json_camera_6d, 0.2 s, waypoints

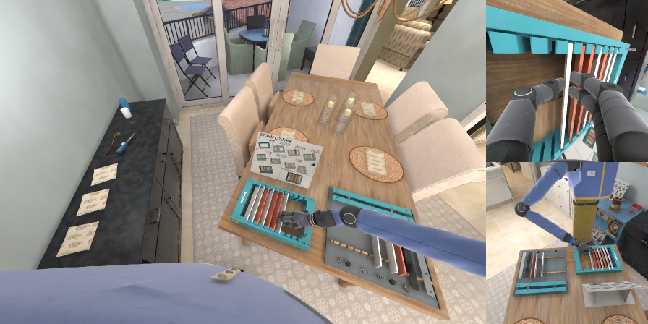R 223 335 927, -60 32 73, -71 -62 -31, 3, tips 0 -13 177, 15 12 178, -15 12 178. Base. Camera 975, -1 -65 -76
{"arm": {"position": [0.223, 0.335, 0.927], "rotation": [-0.358, 0.714, -0.602, -0.715, -0.624, -0.315], "gripper": 0.003, "thumb": [0.000, -0.013, 0.177], "index": [0.015, 0.012, 0.178], "middle": [-0.015, 0.012, 0.178]}, "base": [0.000, 0.000, 0.000]}

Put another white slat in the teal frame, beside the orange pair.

{"arm": {"position": [0.223, 0.335, 0.927], "rotation": [-0.358, 0.714, -0.601, -0.715, -0.624, -0.316], "gripper": 0.006, "thumb": [0.000, -0.015, 0.176], "index": [0.015, 0.015, 0.177], "middle": [-0.015, 0.015, 0.177]}, "base": [0.000, 0.000, 0.000]}
